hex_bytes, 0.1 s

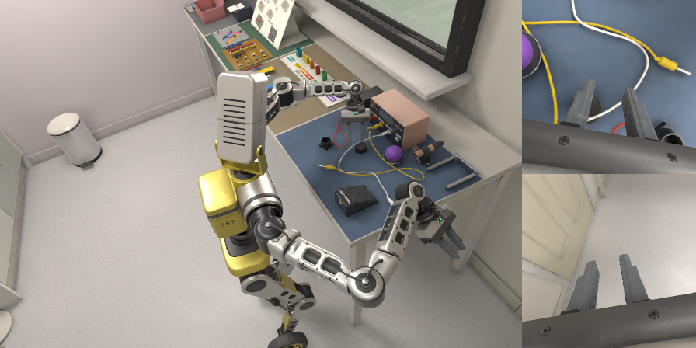R 382 962 516, 54 65 -54, -71 0 -71, 27. L 211 1057 1117, -7 87 -49, -99 0 14, 34. Base. Camera 1153, -13 73 67, 98 18 0

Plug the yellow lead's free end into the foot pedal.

800800800800800800C248318238257927FE8C9B04800800800
